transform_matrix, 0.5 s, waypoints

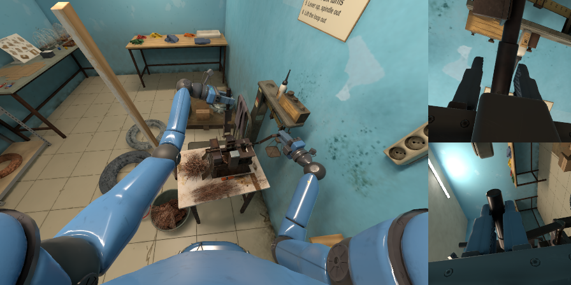R 603 -337 371, 95 31 -5, -5 -1 -100, 15. L 727 -80 495, 13 -93 -34, 98 18 -12, 42. Base. Head 0 50. Camera 106 1 907, 64 0 -77, 0 -100 0
right matrix: 0.307 -0.049 0.951 0.603 -0.952 -0.009 0.307 -0.337 -0.007 -0.999 -0.049 0.371; gripper: 0.015
left matrix: -0.172 0.976 0.131 0.727 0.315 0.180 -0.932 -0.080 -0.933 -0.119 -0.338 0.495; gripper: 0.042
base: 0.000 0.000 0.000
head: -0.001 0.878

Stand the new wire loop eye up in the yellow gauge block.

right matrix: 0.307 -0.050 0.950 0.607 -0.952 -0.009 0.307 -0.349 -0.007 -0.999 -0.050 0.369; gripper: 0.050
left matrix: -0.142 0.980 0.139 0.705 0.356 0.181 -0.917 -0.030 -0.923 -0.081 -0.375 0.491; gripper: 0.046
